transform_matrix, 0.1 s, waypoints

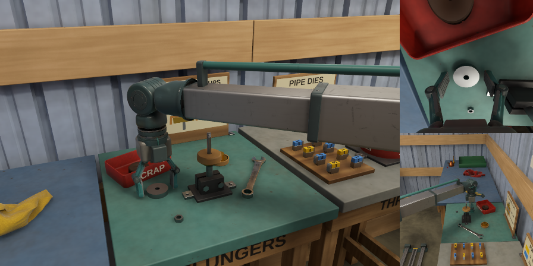R 622 -671 5, 0 0 -100, -100 -8 0, 72. Camera 743 -51 401, -33 -87 -38, -93 36 -2
matrix: 0.075 -0.997 0.000 0.622 -0.997 -0.075 -0.005 -0.671 0.005 0.000 -1.000 0.005; gripper: 0.072

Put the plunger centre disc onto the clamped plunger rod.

matrix: 0.075 -0.997 -0.001 0.622 -0.997 -0.075 -0.004 -0.671 0.004 0.001 -1.000 0.005; gripper: 0.043
